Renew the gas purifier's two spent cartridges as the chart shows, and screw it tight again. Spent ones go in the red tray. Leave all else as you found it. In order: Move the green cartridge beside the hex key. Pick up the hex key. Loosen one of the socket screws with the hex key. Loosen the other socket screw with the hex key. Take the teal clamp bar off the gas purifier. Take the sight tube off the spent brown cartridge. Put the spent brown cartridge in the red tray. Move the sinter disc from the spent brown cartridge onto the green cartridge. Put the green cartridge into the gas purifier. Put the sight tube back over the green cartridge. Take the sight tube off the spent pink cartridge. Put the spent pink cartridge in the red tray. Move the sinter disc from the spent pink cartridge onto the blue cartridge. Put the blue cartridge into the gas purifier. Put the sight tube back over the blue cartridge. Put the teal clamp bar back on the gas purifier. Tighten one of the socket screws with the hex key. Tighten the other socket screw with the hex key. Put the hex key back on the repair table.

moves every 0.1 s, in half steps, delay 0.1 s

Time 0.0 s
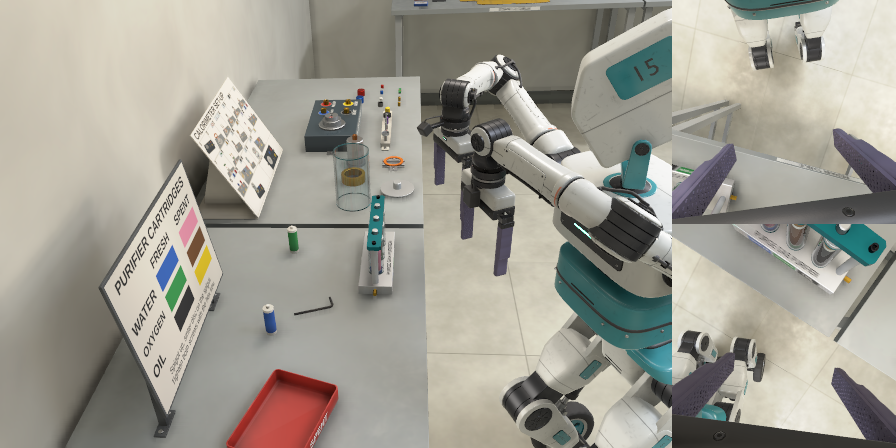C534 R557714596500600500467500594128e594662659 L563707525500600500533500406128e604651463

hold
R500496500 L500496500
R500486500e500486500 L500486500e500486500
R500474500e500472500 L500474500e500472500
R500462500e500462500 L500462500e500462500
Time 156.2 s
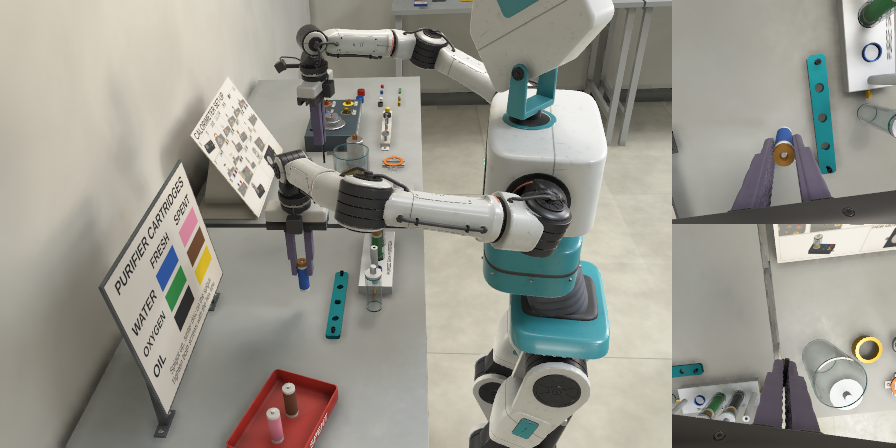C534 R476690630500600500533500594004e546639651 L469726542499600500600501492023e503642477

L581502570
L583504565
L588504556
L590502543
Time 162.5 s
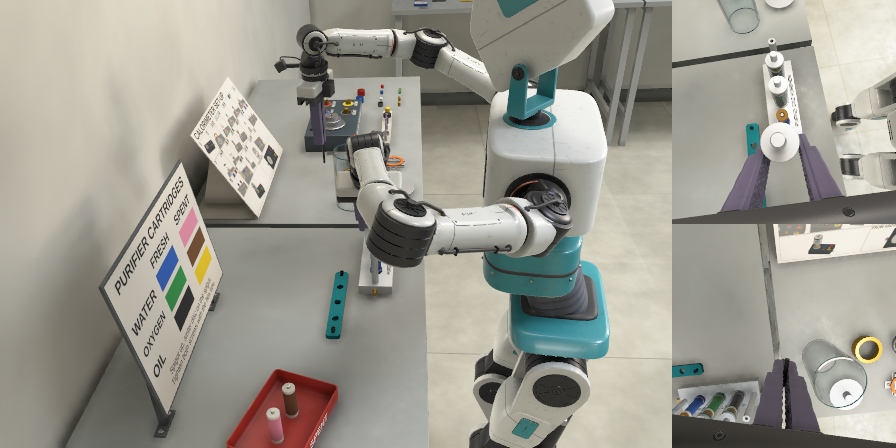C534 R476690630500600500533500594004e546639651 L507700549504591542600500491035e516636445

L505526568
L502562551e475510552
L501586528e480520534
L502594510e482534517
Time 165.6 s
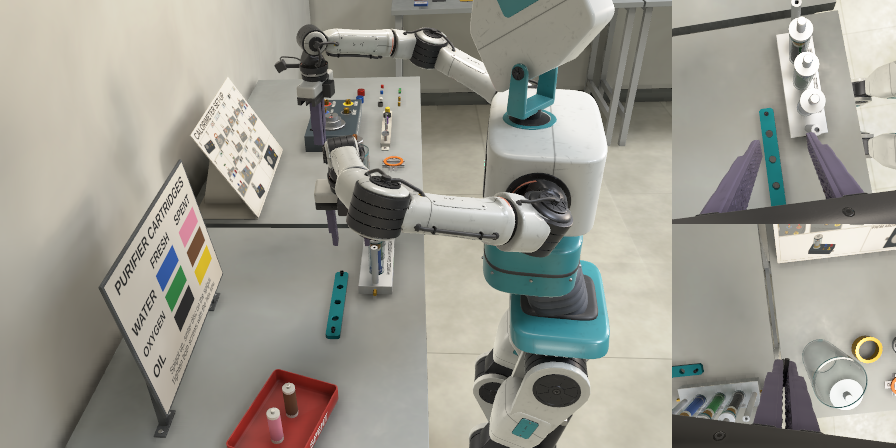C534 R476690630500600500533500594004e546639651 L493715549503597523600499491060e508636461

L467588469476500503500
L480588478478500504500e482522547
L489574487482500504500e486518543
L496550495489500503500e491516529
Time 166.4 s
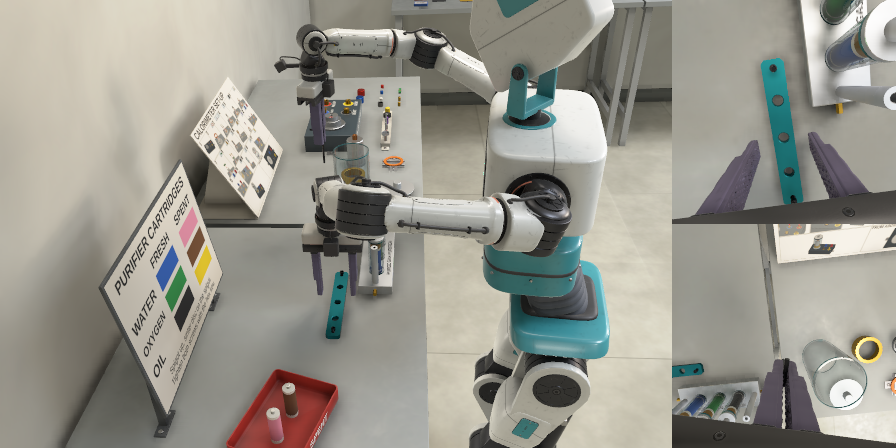C534 R476690630500600500533500594004e546639651 L485741540500600500600500491064e502644473

hold
L500510500500500500494
L500522500500500500484
L498532499
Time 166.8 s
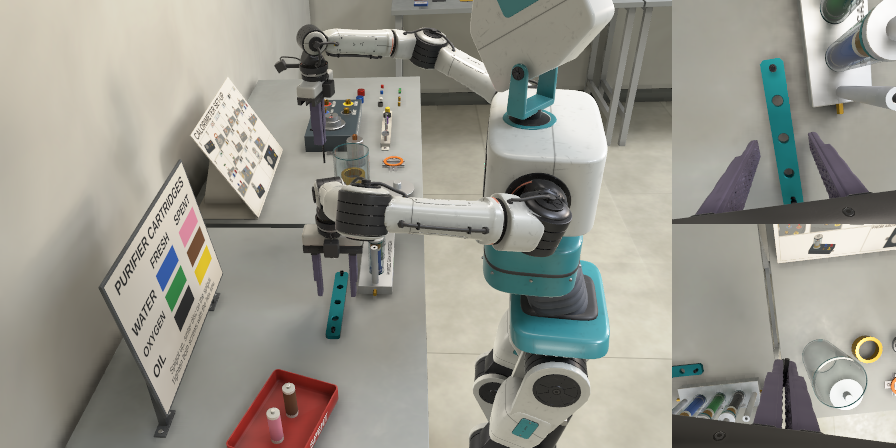C534 R476690630500600500533500594004e546639651 L485743540500600500600500491064e502645474

L498536499500500500480
L500532500
L500520500
L500510500
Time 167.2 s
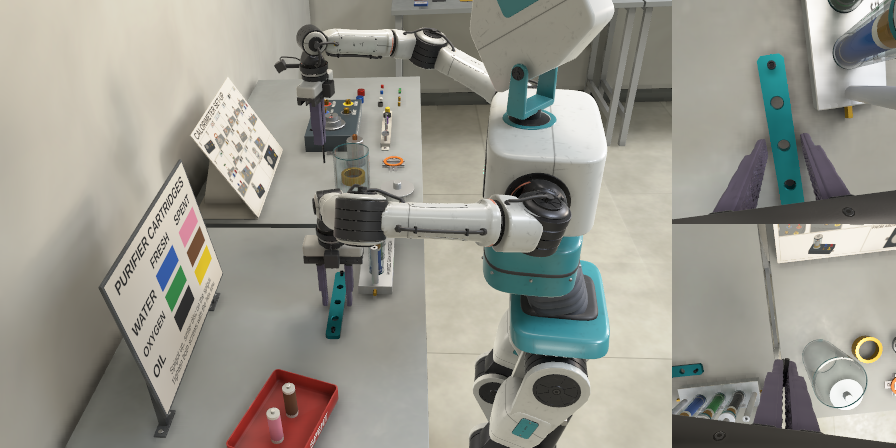C534 R476690630500600500533500594004e546639651 L485749540500600500600500491044e501648475

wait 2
L500498500500500500460
L500500500500500500460
L500500500500500500460
hold
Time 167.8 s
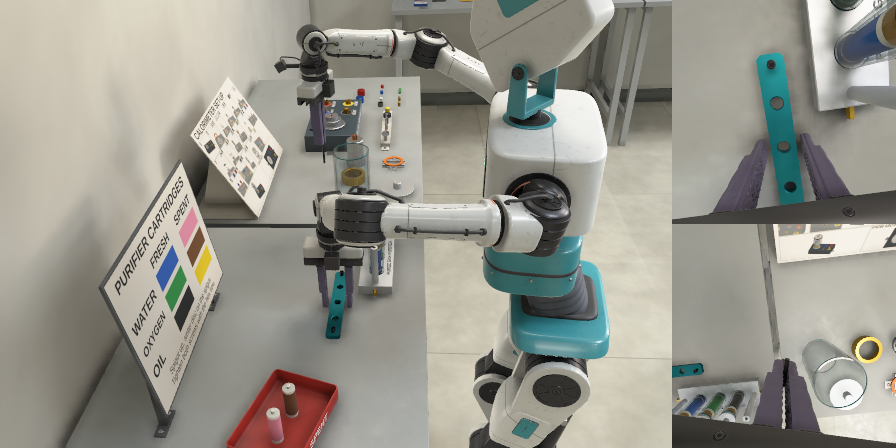C534 R476690630500600500533500594004e546639651 L485750540500600500600500491034e501649475

L500500500500500500490
L500500500500500500490
L500500500500500500490
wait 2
L500474500
L502446501
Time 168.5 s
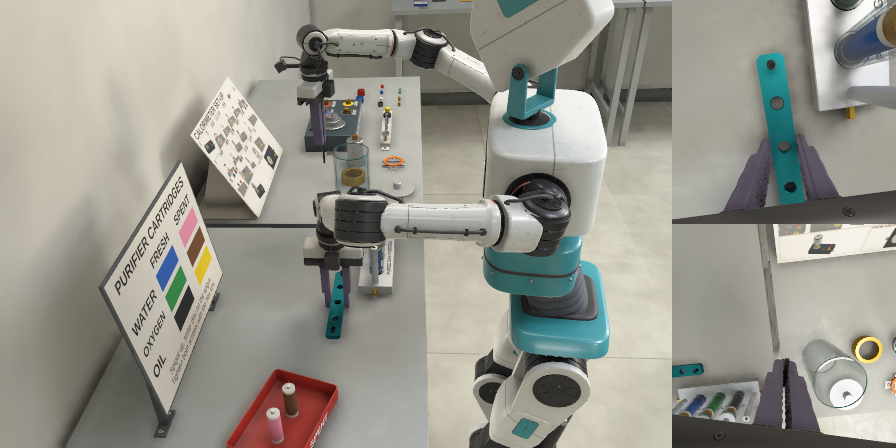C534 R476690630500600500533500594004e546639651 L485750540500600500600500491032e501649475

L504418509
L513404518
L520402531e514446512
L526408541e514448525
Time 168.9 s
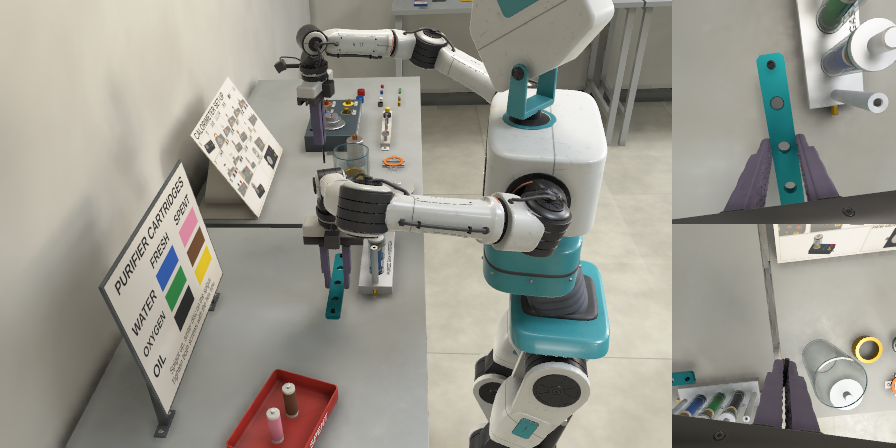C534 R476690630500600500533500594004e546639651 L487731543500600500600500491032e504638474

L535414550e513456536
L540422557e512462542
L543432564e513466552
L547440570e514470559
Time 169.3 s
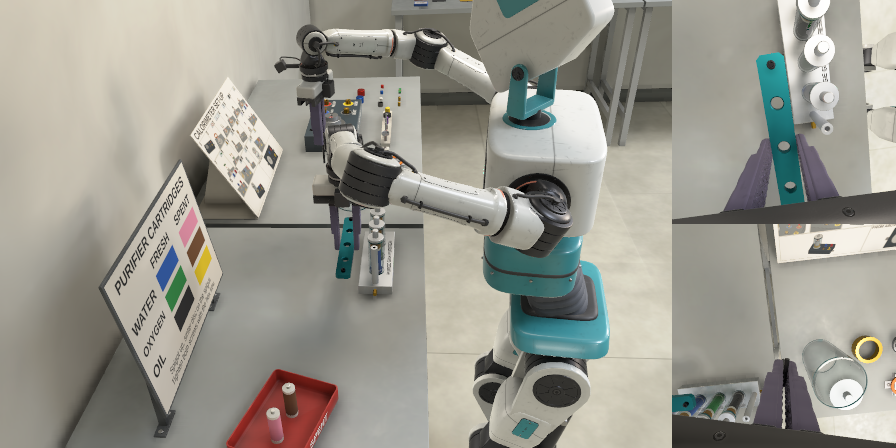C534 R476690630500600500533500594004e546639651 L493715553500600500600500491032e506631481

L550454576e515476567
L551470579e516484572
L545496569e513496566
L536520555
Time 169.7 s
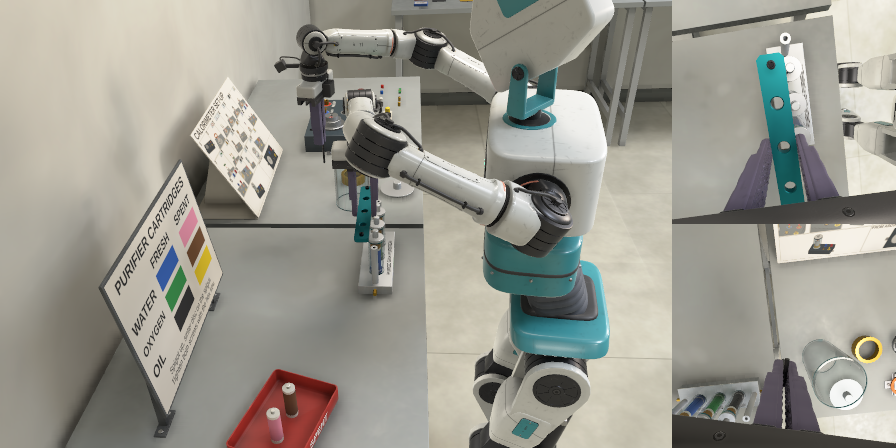C534 R476690630500600500533500594004e546639651 L504705569500600499600500491032e509626495

L521544534
L509556514
L504544502
L501526498
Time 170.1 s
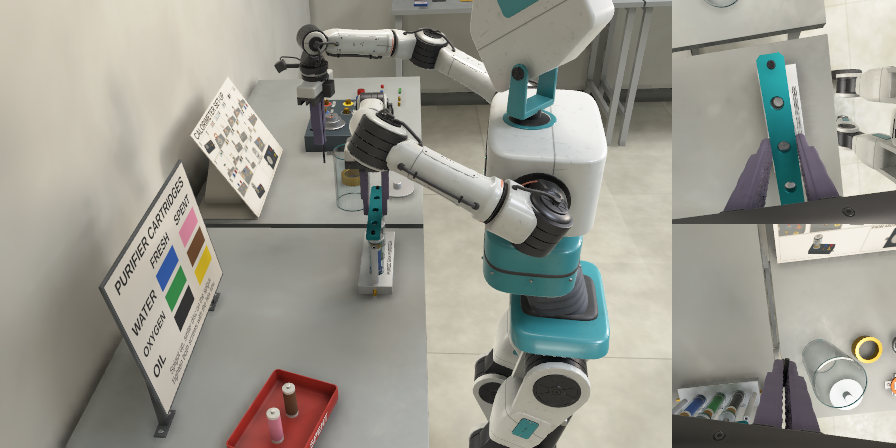C534 R476690630500600500533500594004e546639651 L509713577500600500600500491032e509629504

L500518500
L500514500
L500508500
hold
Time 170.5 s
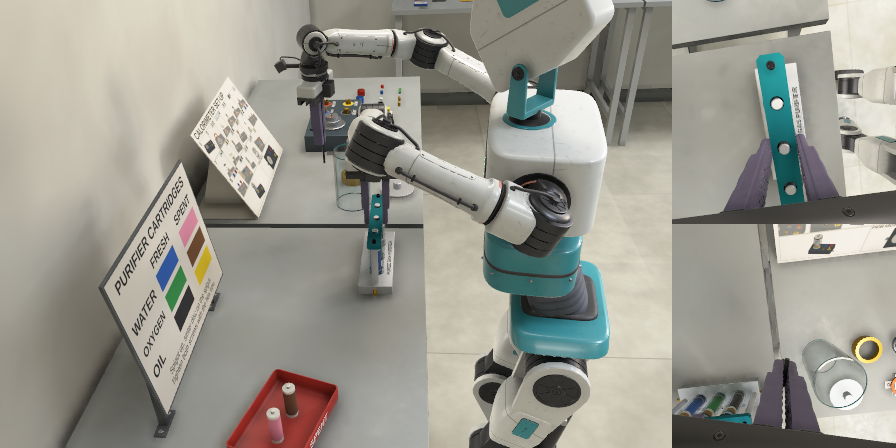C534 R476690630500600500533500594004e546639651 L509718577500600500600500491032e508632505

hold
hold
L500500500500500500514
hold
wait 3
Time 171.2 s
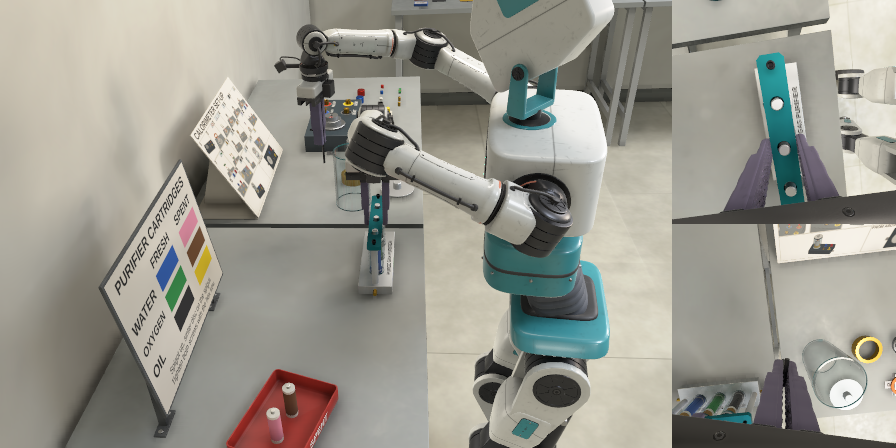C534 R476690630500600500533500594004e546639651 L509719577500600500600500491033e508632505

hold
L500488500
L498464499
L486450488500500500503
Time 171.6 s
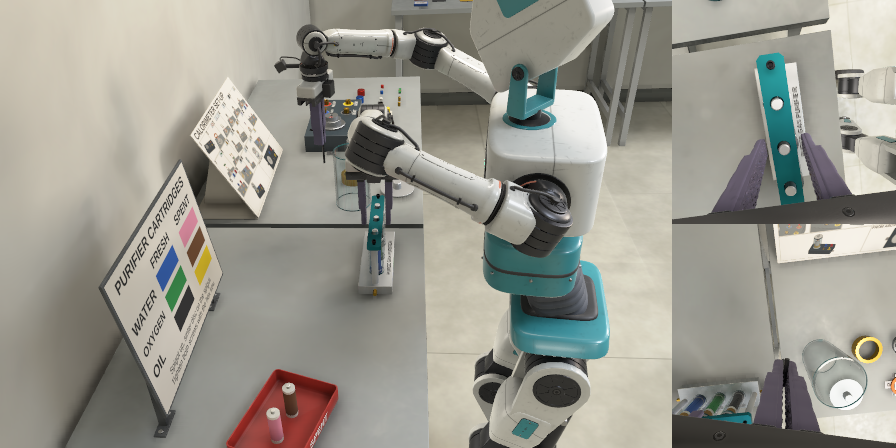C534 R476690630500600500533500594004e546639651 L509717577500600500600500491046e509630504

L467448473
R510502490500492500500 L444456457500500500507
R530504473500478500500 L427468445
R551504455500464500500e527496526 L419478439500500500510e491500448
